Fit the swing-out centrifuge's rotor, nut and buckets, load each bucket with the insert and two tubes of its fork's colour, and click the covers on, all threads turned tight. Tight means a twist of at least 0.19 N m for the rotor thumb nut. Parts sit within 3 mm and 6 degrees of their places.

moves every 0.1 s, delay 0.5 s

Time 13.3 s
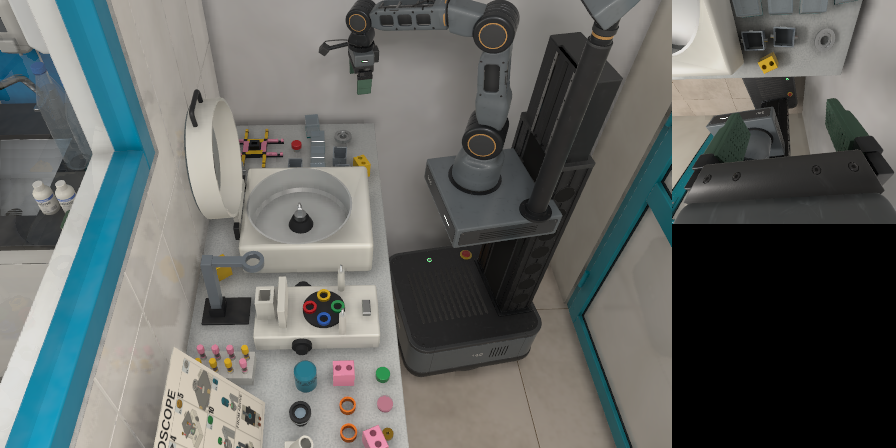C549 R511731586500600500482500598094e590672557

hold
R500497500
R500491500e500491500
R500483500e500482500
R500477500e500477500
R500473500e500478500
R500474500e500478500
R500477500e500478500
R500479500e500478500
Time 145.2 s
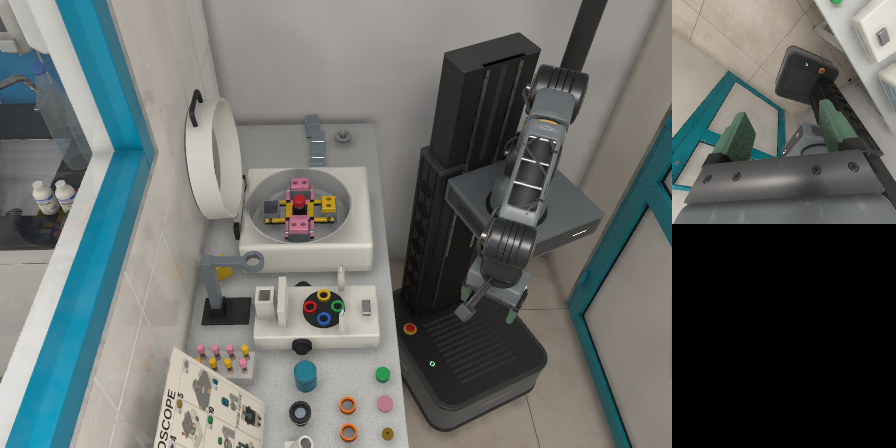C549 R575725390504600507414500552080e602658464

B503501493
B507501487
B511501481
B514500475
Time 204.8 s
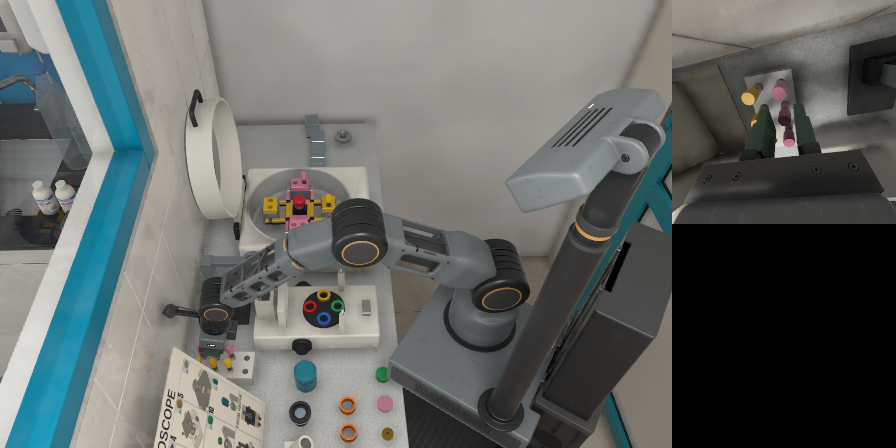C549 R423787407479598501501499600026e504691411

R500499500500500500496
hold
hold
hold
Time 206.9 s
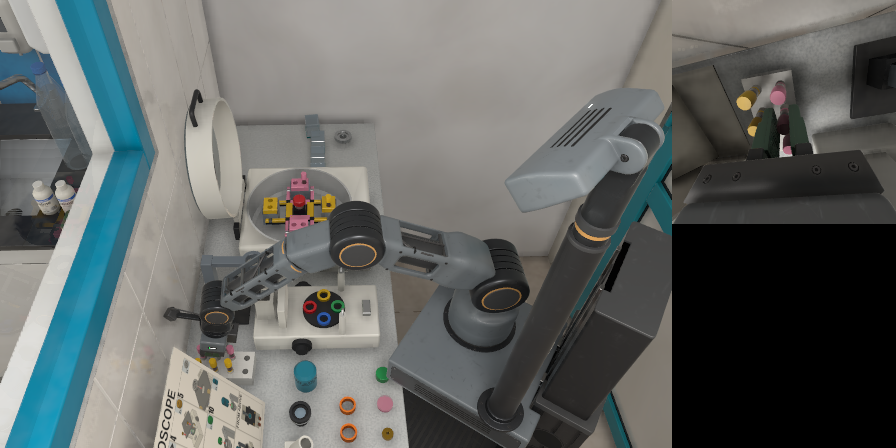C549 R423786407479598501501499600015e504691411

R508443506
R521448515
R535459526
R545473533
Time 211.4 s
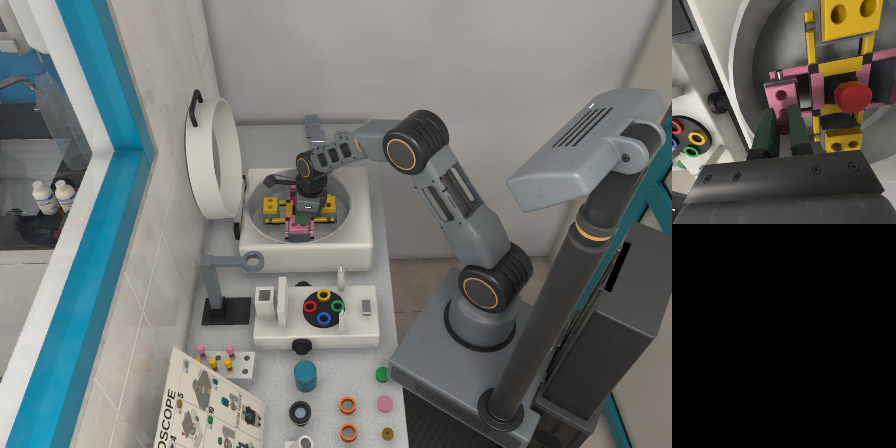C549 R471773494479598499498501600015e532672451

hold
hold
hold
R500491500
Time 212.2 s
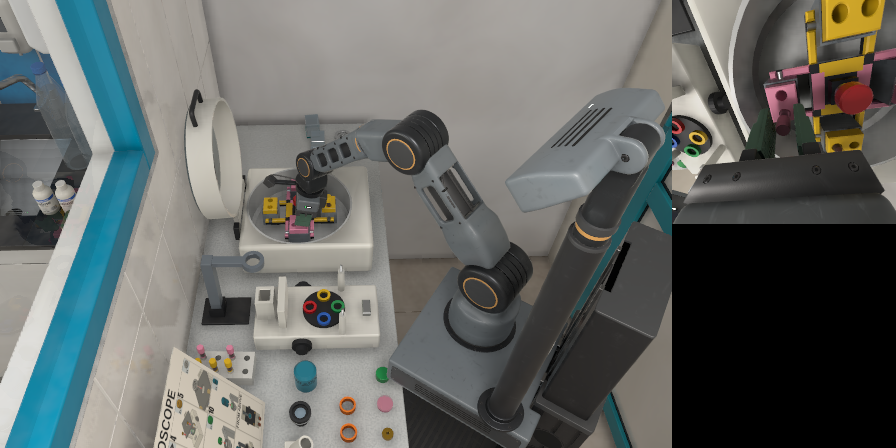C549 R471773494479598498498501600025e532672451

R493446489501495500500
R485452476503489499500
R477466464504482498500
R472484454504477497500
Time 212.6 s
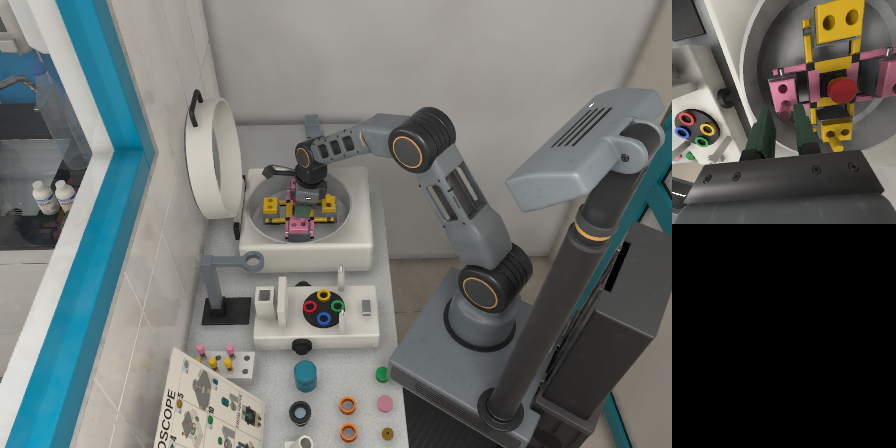C549 R471757494479598498496501600025e536667448

R469497450504475496500
R468505448504474496500
R468508448504474497500
R469509448504475498500
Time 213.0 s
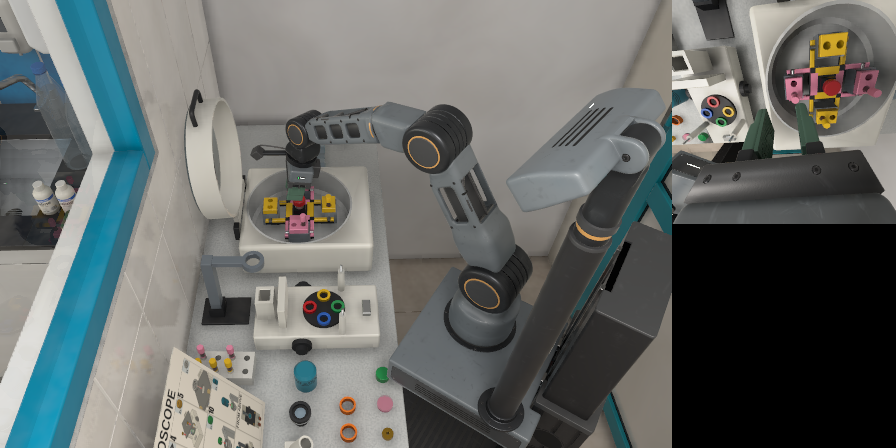C549 R465740484480598499481497598030e539661439

R469509449503475497500
R469509449502474497500
R469509448502474497500
R469508448502474497500
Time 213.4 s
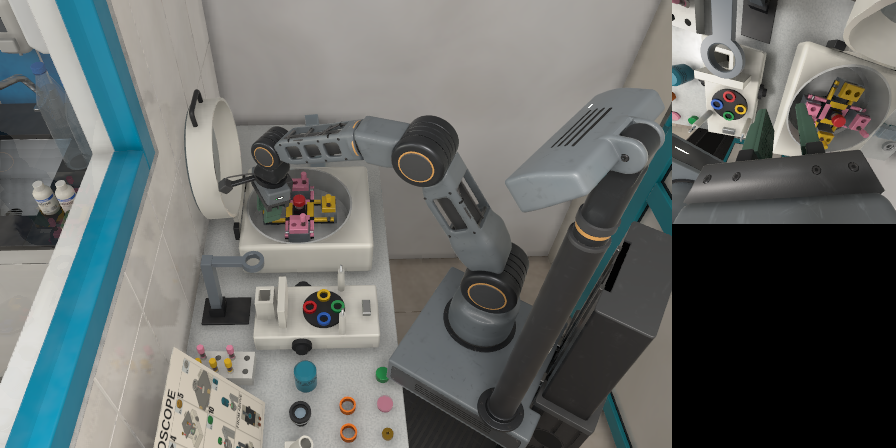C549 R451741463487599499446494584030e531664432

R469509448502474497500
R468512449502475497500
R469516450501475497500
R473527455500478497500
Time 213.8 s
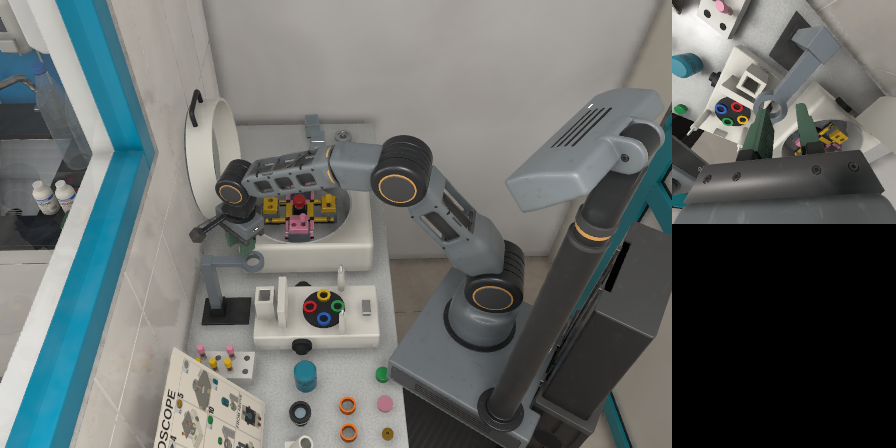C549 R437745441492600499418494557030e521671425

R478538463500481498500
R484547474500487499500
R490550485500493500500
R496545495500497500500
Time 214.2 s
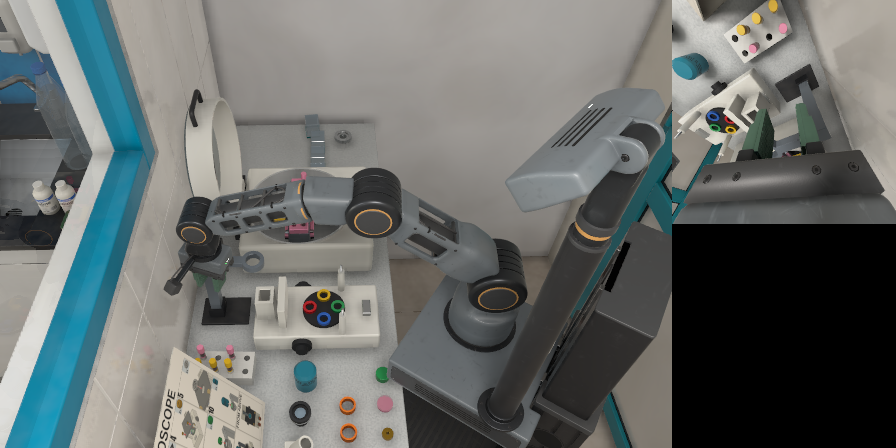C549 R422751417498600500402498518030e508685417

R499537499
R500526501
R500517501
R500508501
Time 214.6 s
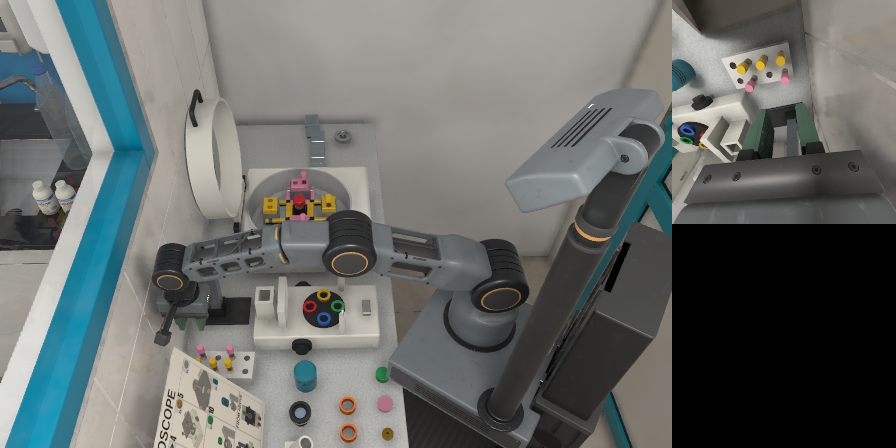C549 R416768407500600500400500502030e499703411

hold
hold
hold
hold
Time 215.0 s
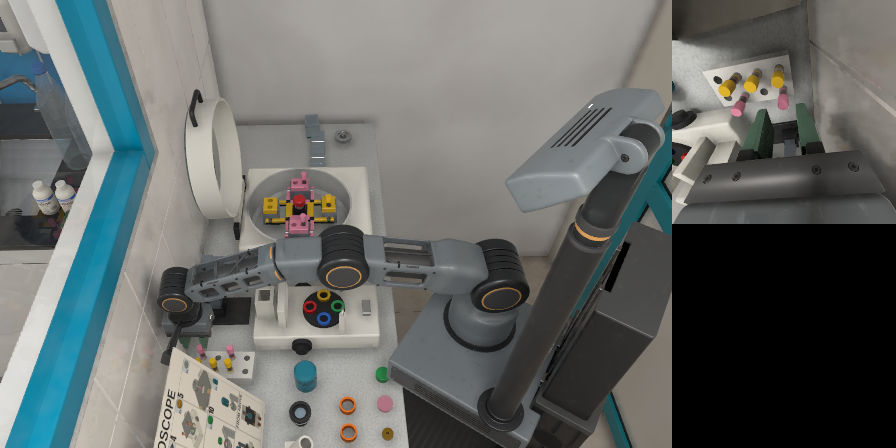C549 R416780407500600500400500501030e497709411

R501506500
R501512499
R501517499
R501517500
R501517500
R500513500
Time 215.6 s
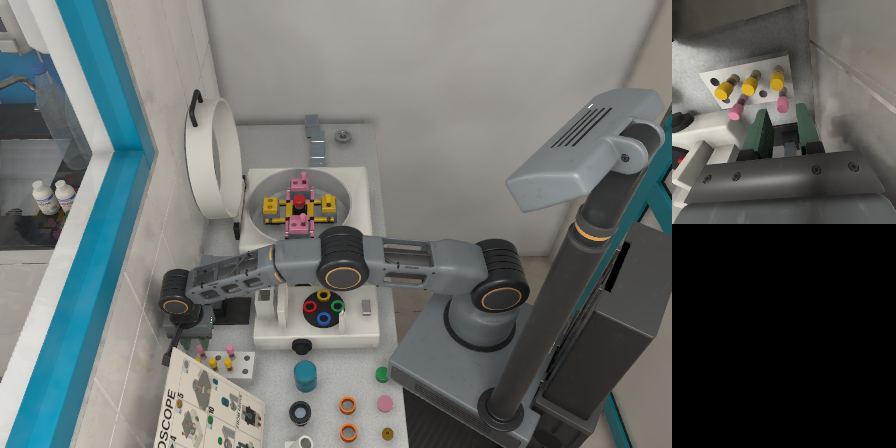C549 R416781407500600500400500501030e497710411

R500508500
hold
hold
R500499500500500501496
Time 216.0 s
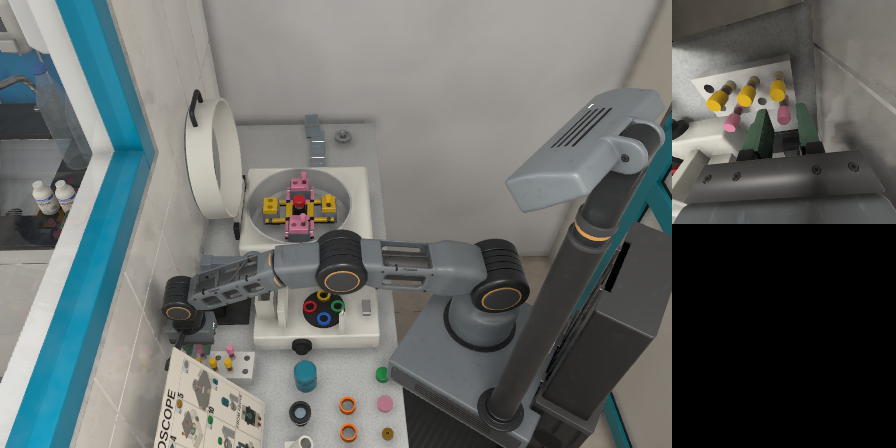C549 R416788407500600500400500501030e496713411

hold
hold
hold
R500500500500500499496
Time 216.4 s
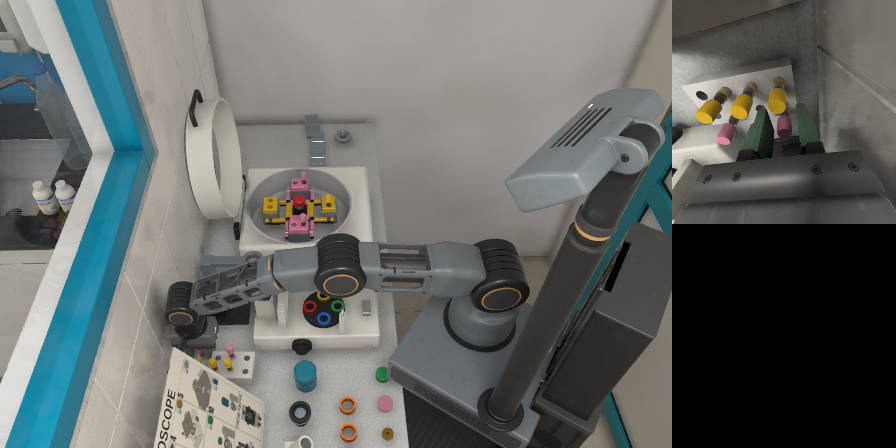C549 R416791407500600500400500501030e496714411

hold
R500501500500500500496
hold
R500499500500500500496
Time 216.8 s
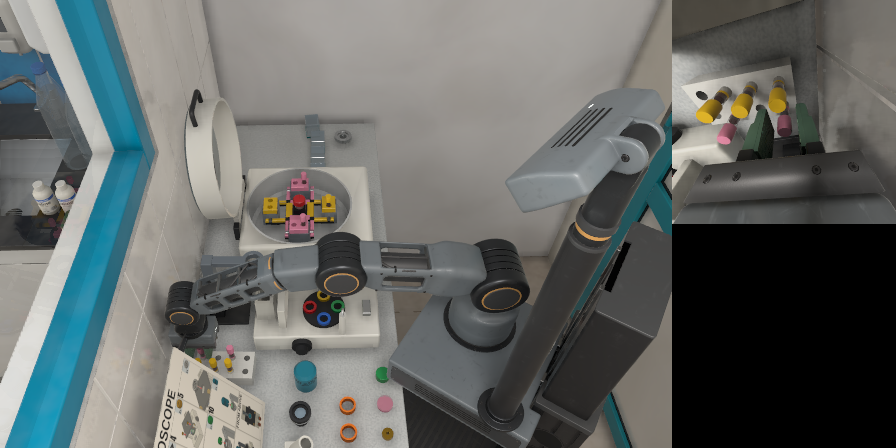C549 R416791407499600500400499501026e496714411

hold
R500500501500500500496
hold
R500500500500500500496
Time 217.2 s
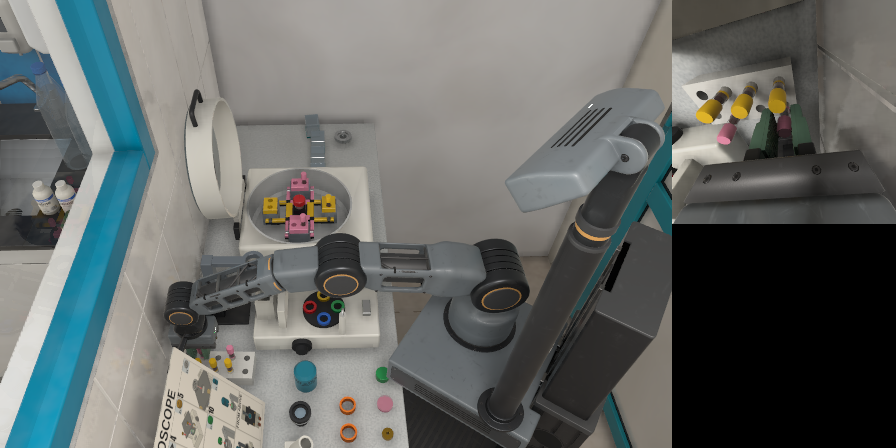C549 R416791407500600500400500501019e496714411

hold
hold
hold
R500491500
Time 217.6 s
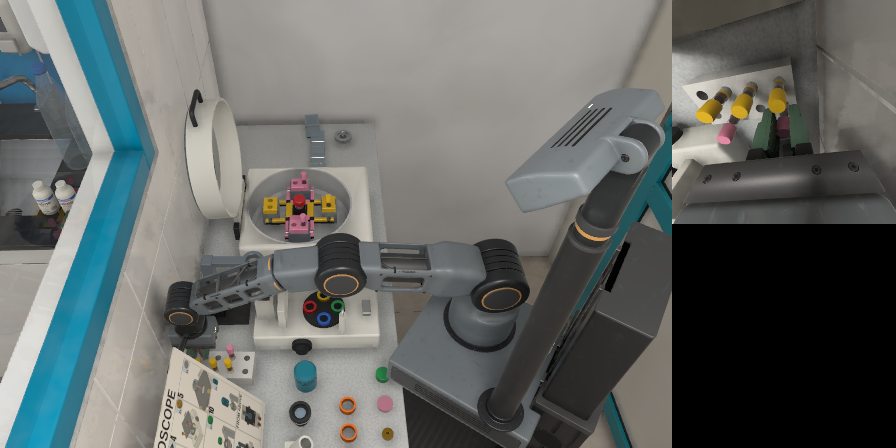C549 R416791407500600500400500501016e496714411

R500482500
R500476500
R500474501
R500467501
R501458501
R504449502500501500500
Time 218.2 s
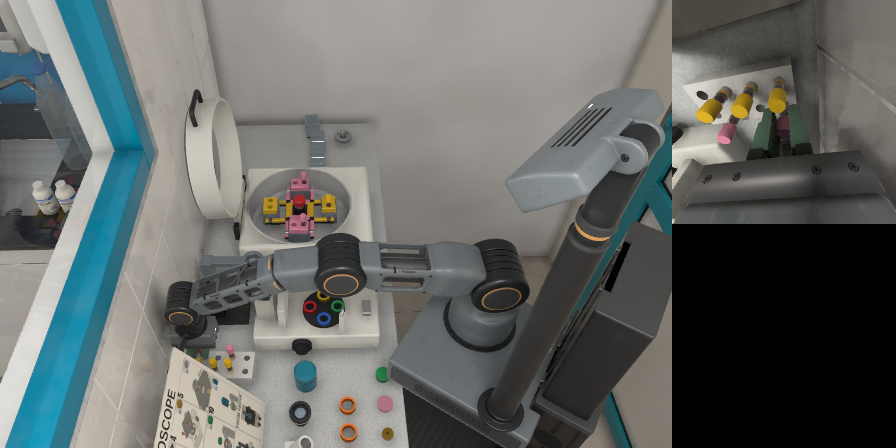C549 R416788407500600500400500501016e497712411

R509444505500503500500
R523451513500508500500
R538464521500514499500
R549479527500518499500
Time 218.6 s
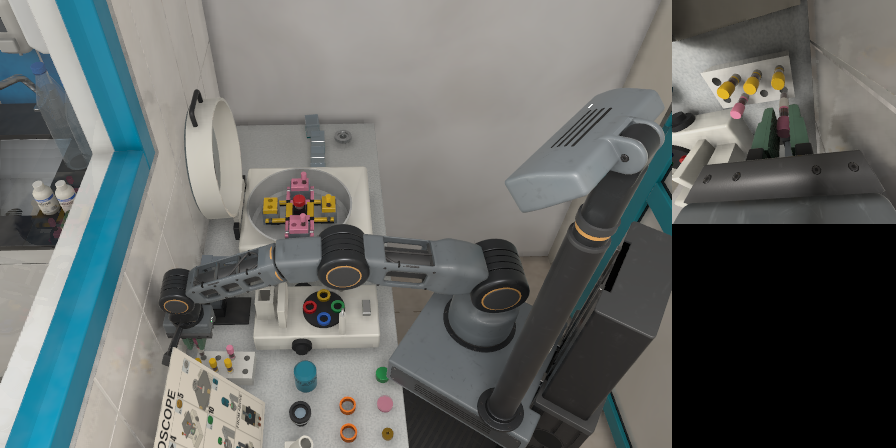C549 R416776407500600500400500501016e499704411

R554490531500520500500
R556498532500520500500
R556500533500521499500
R553501537500523499500
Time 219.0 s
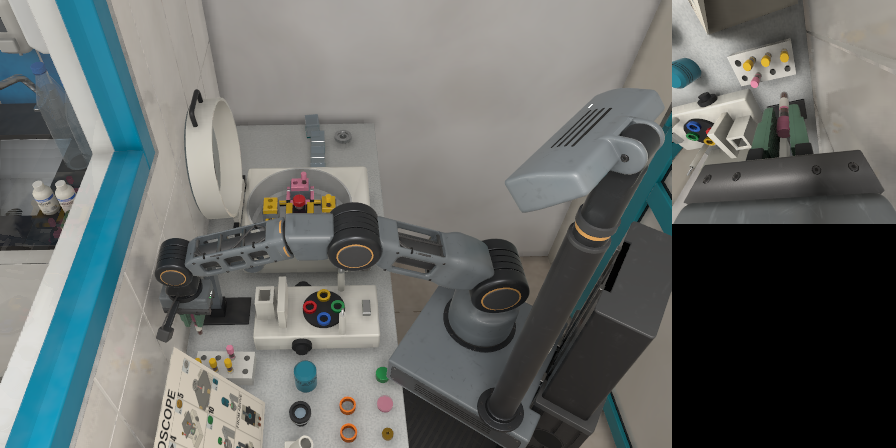C549 R423755410499600500400499510016e508684414

R550501541500524499500
R544501547500525499500
R536502552500527500500
R524502558501528500500
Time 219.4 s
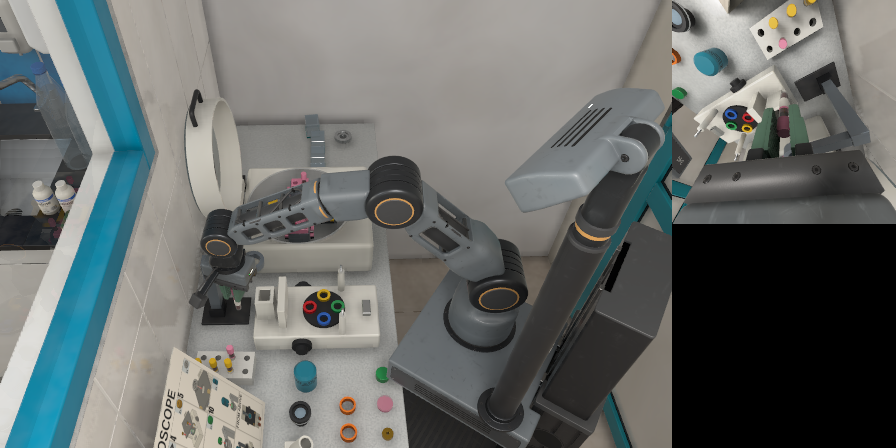C549 R446751423499600500407499537016e526666419

R513502563501529499500
R501502564500528499500
R491502564500527500500
R487503562501526500500
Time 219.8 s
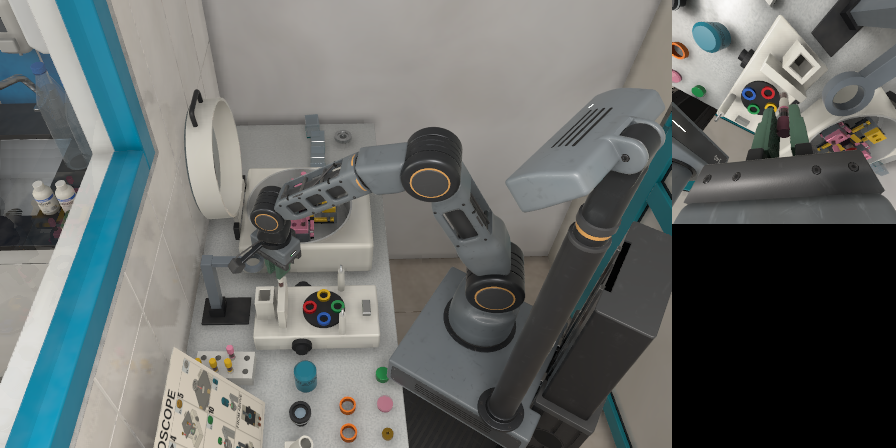C549 R466751440499600499426500568016e538658424

R486506559501524500500
R488510550501520500500
R491514539501515500500
R494516524501509500500
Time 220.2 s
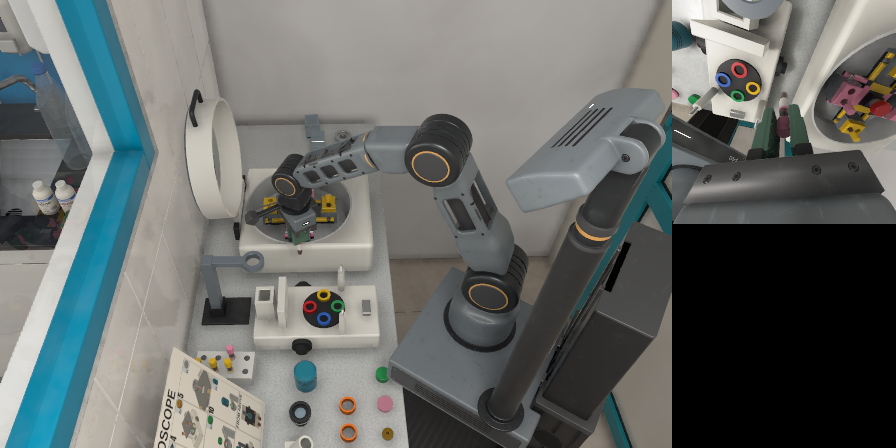C549 R471751466500600499460500592016e536662435

R496515511500504500500
R498510503
hold
hold
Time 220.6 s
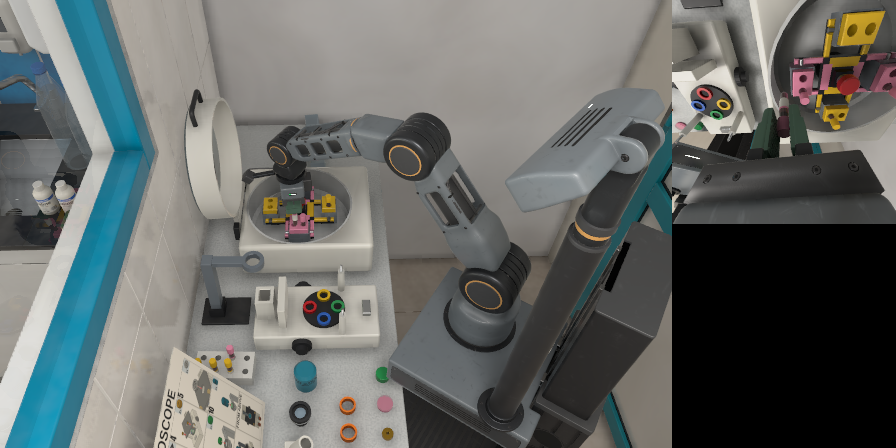C549 R466754489500600500491500600016e529671446

hold
R500503500500501501500
R500506500
R500508500500500501500
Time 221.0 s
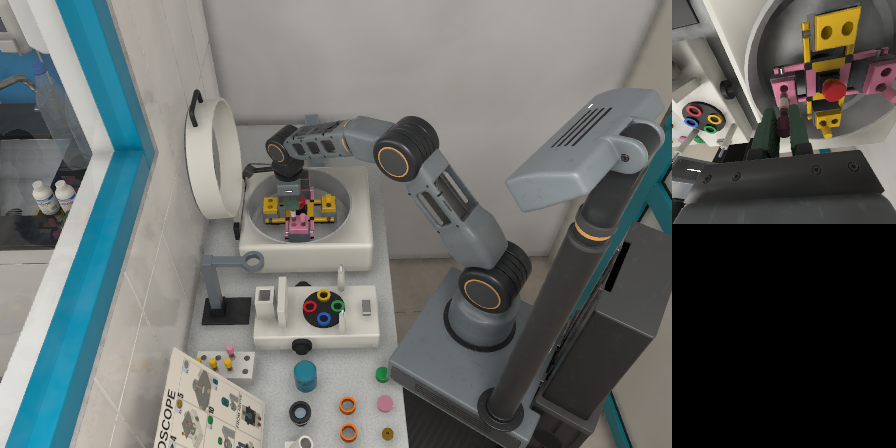C549 R465759494500600500497500600016e527674449

R500509500
R501510500
R500511500
R500515500
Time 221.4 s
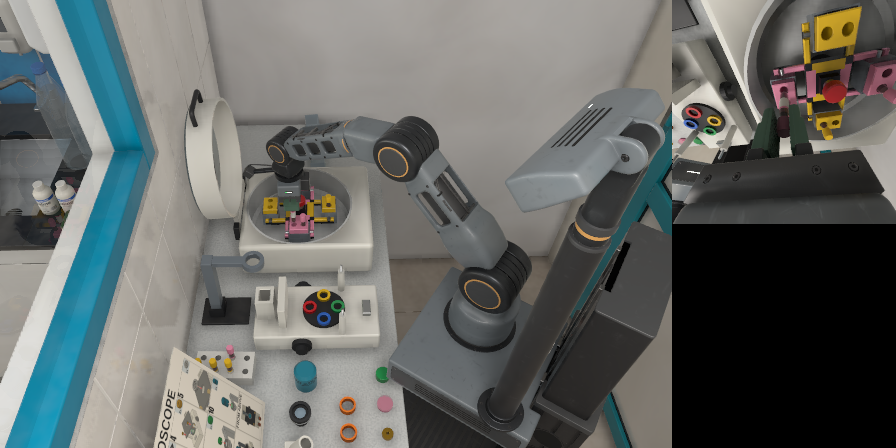C549 R465760494499600500498500600016e527674449

R500518500
R500517500
R500514500
R500512500
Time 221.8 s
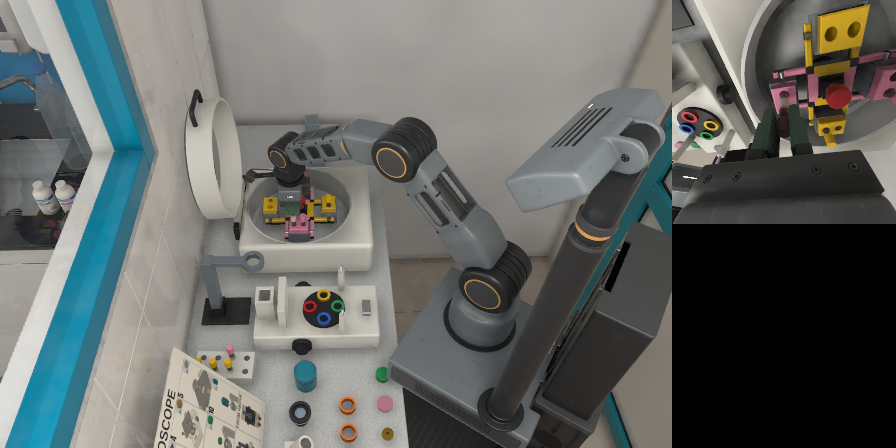C549 R465765494499600500497500600016e526675449

R500509500
R500504500
hold
hold
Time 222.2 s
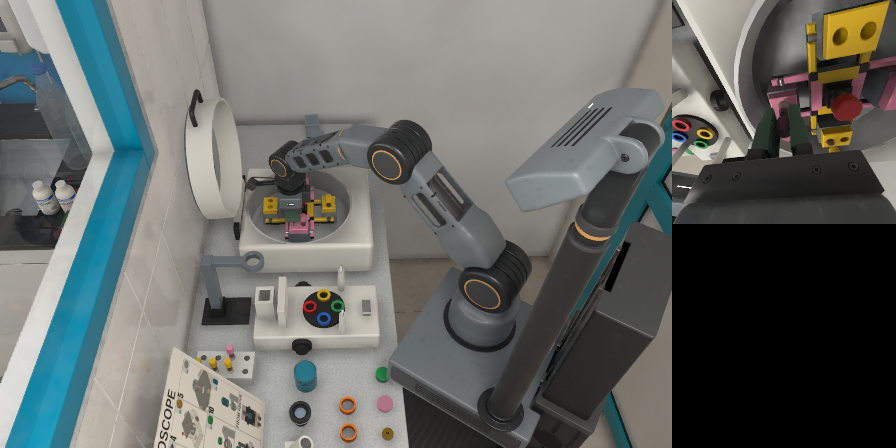C549 R465772494499600500497500600016e524678451

hold
R500501500500500500510
hold
hold
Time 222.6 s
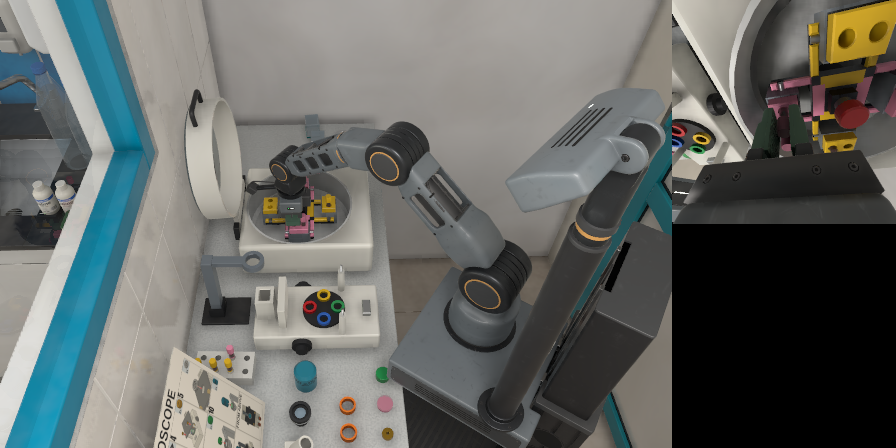C549 R465774494499600500497500600016e524679451

R500501500
hold
hold
hold
R500491500
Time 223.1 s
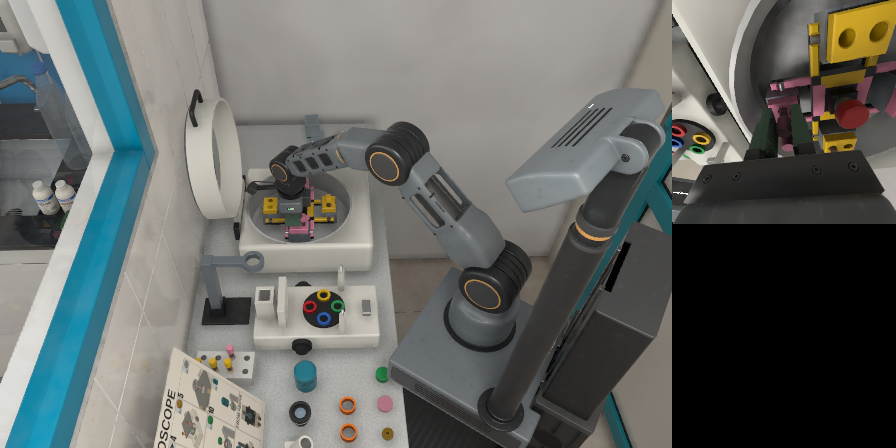C549 R465774494499600500497500600026e524679451

R500480500
R500466500
R500456499500500500505
R498448495
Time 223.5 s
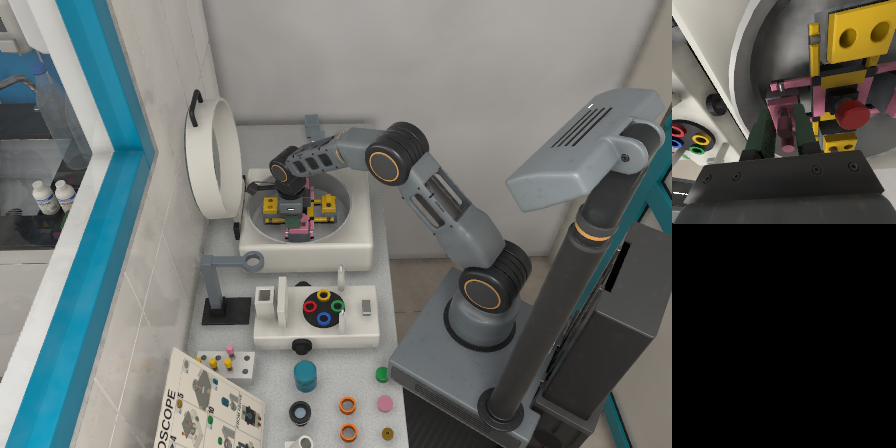C549 R465774494499600500497500600026e524679451

R494445488
R489452474
R483464460
R480483450500501499500
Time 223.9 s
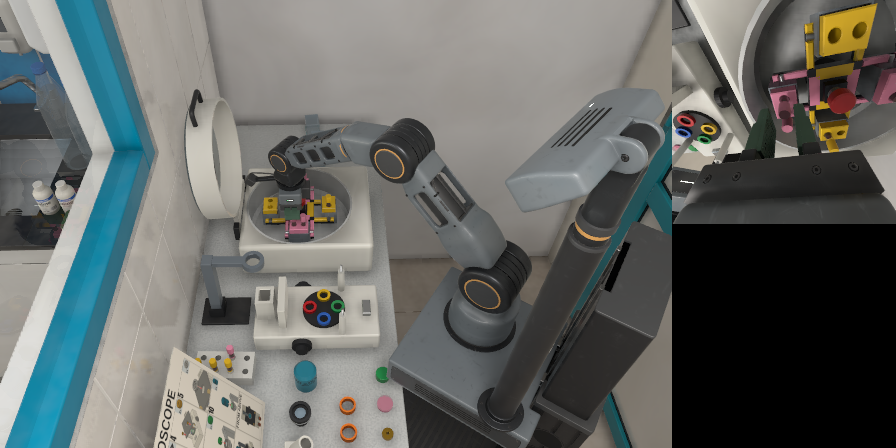C549 R465761493499600500497500600026e527674449

R477496445
R477505443
R477506444
R477508444499501500500
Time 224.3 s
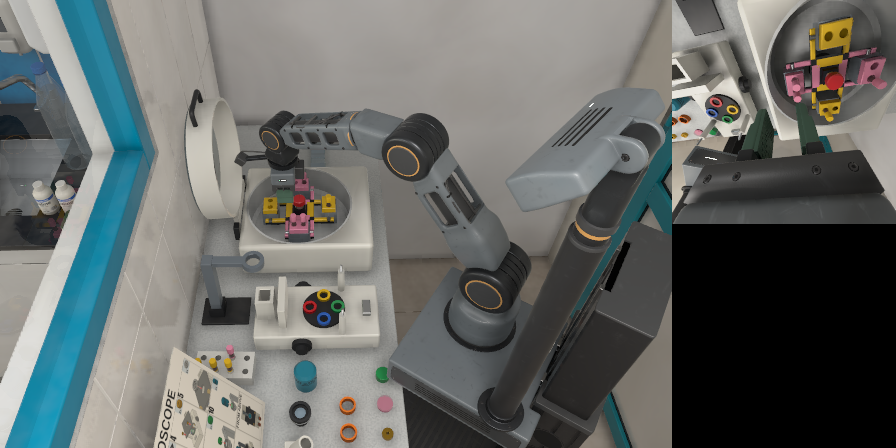C549 R461741483499600501497499600031e531667441

R477508443
R477508443
R477507444
R477508444500501500500
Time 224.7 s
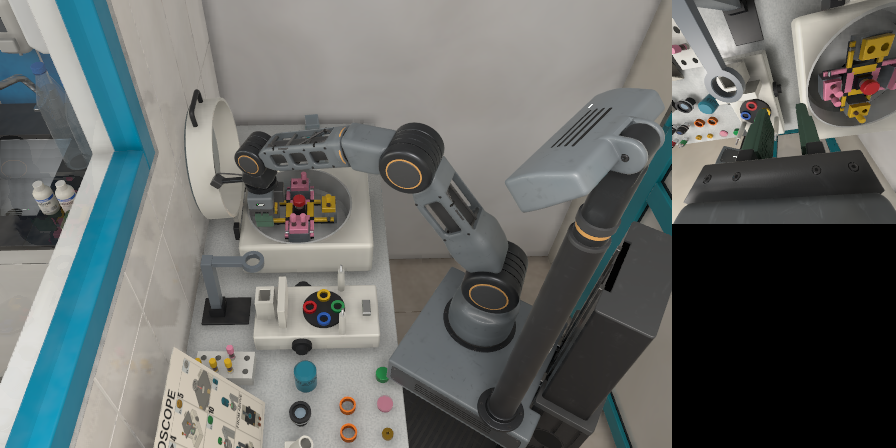C549 R451741460500600501498499600031e527667432

R477509444
R477511444
R478515446
R480525451
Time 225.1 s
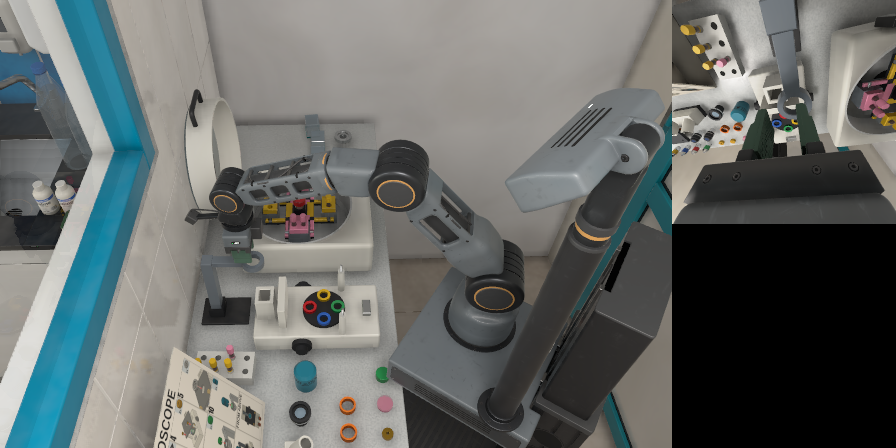C549 R440745435500600500499500600031e520670423

R484537459499501500500
R489546472
R493550484
R497546493500500501500
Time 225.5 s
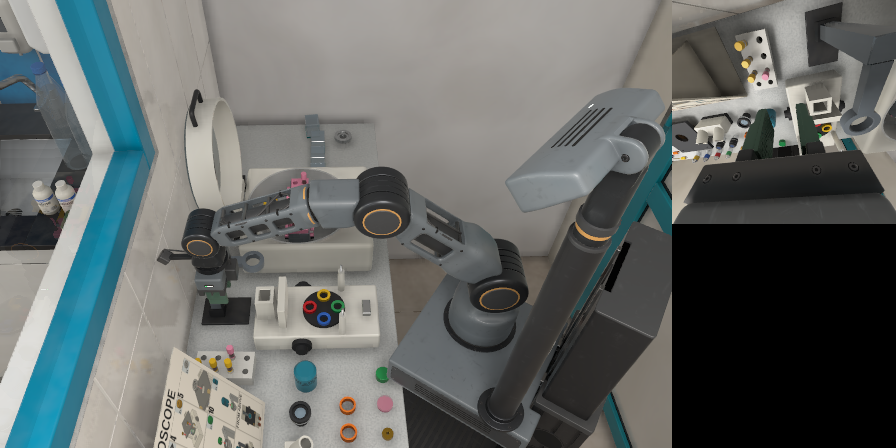C549 R430750412500600501500499600031e512679413

R499538498
R500526501
R501517501
R500508501
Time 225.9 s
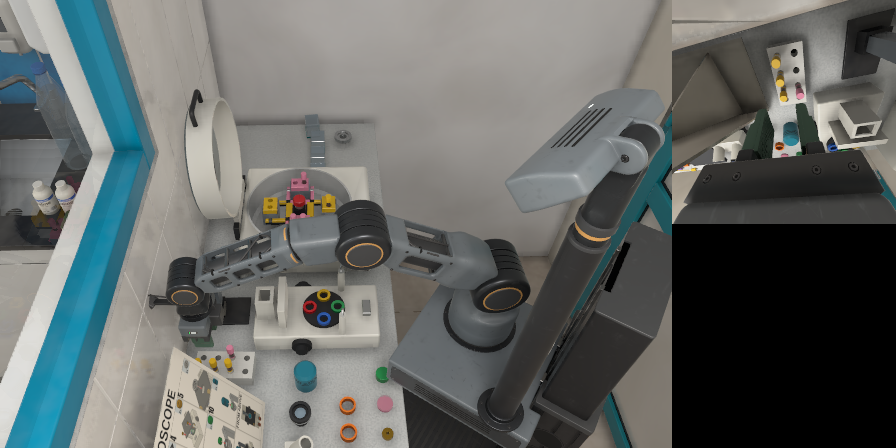C549 R425768399501600500501500600031e504691407

hold
hold
hold
hold
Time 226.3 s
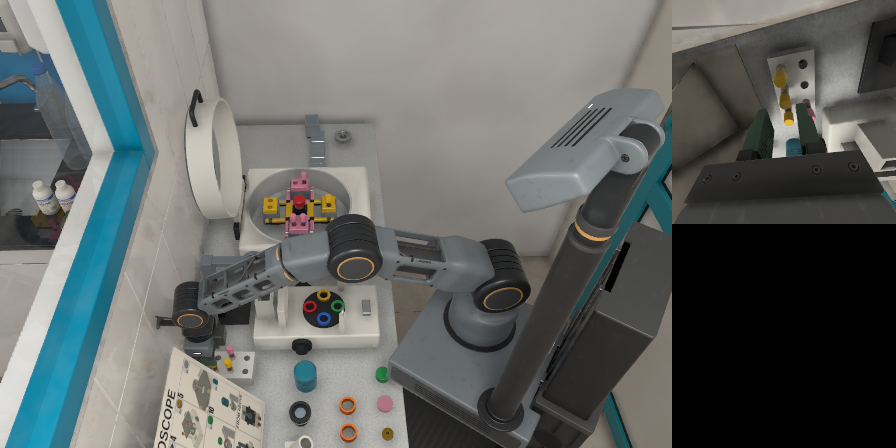C549 R424780398500600500501500600031e502697407

R501506500
R501513501
R501518501
R500518501
R500516500
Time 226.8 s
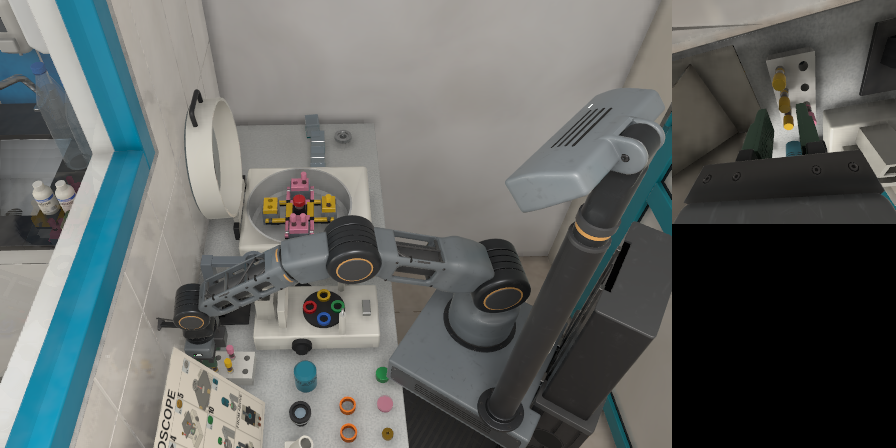C549 R424781398500600500501500600031e501697407

R500513500
R500508500
hold
hold
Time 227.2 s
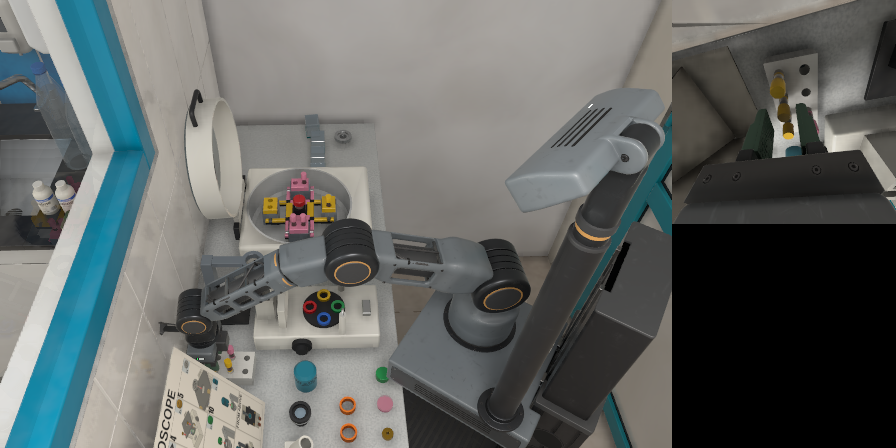C549 R424787398500600500501500600031e500701407

R501500500500500500496
hold
hold
hold
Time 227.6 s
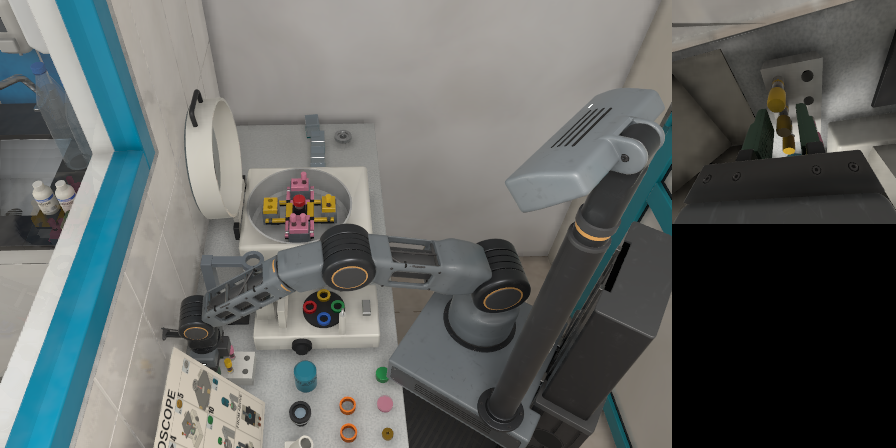C549 R424791398500600500501500600031e499703407

R499499500500500500496
hold
R500500500500500500496
hold
R501500500500500500496
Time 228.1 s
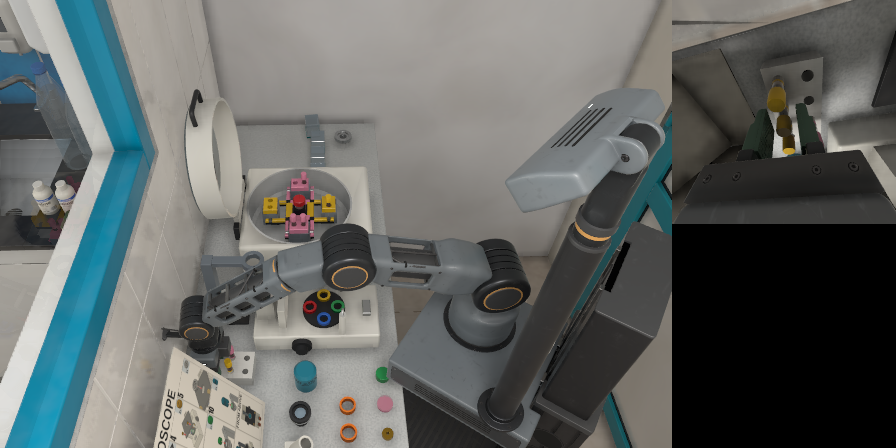C549 R425791398500600500501500600027e499703407

hold
R500500500500500500496
hold
R500500500500500500496
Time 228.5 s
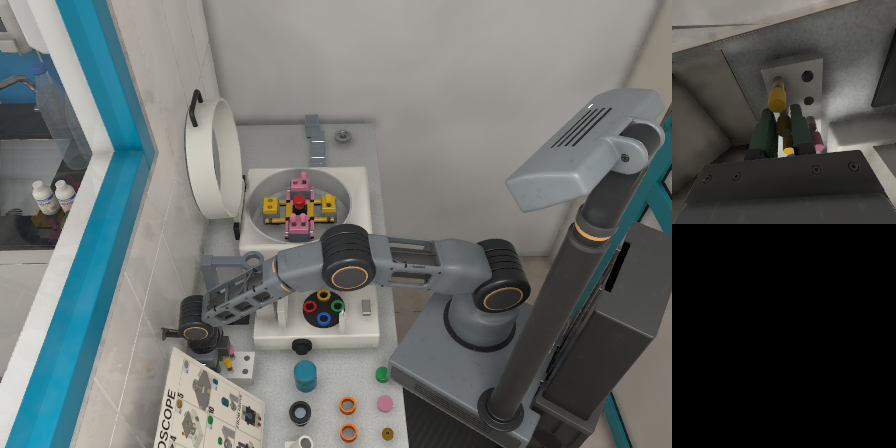C549 R424791398500600500501500600019e499703407

hold
R500500500500500500506
hold
hold
R500491501
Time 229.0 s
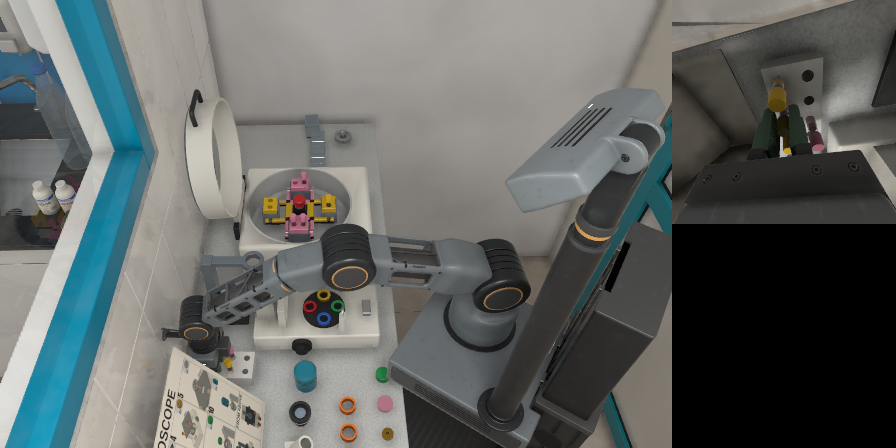C549 R424791398500600500501500600014e499703407

R500482501
R500476500
R500474500
R500467500
R500459500
R500448500
R500441500
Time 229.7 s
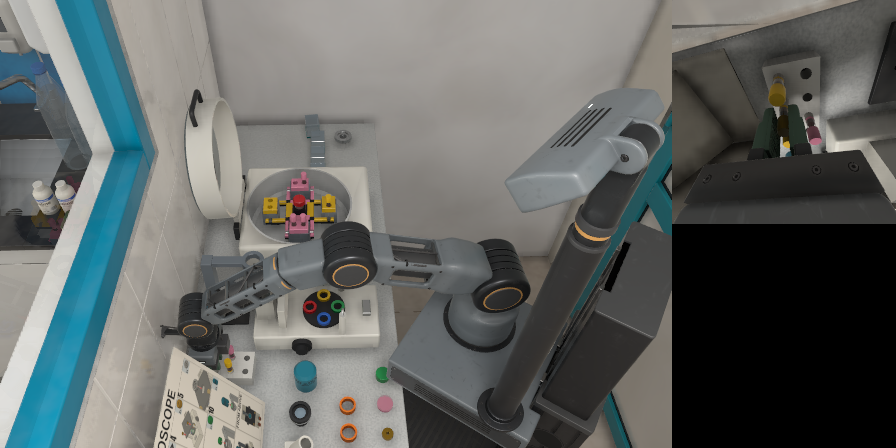C549 R424786398500600500501500600014e501699407

R500437500
R500437502
R501438509
R503442518
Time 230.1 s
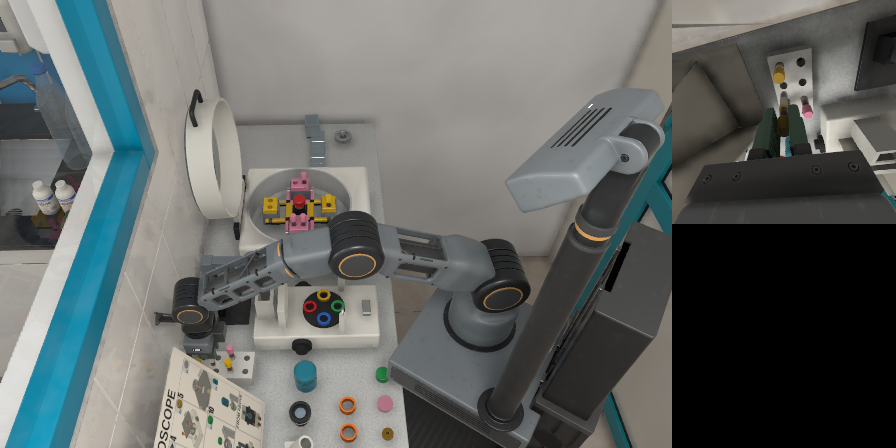C549 R424771398500600500501500600014e504691407

R506453534
R509467549
R511484558500499499500
R512496562
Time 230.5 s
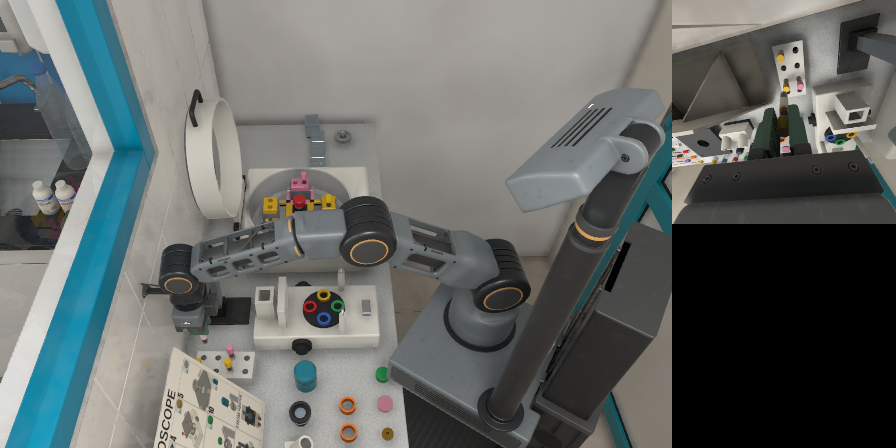C549 R425741400500600500501500600014e509684408

R512502562
R512503563500499500500
R512503563
R512503563
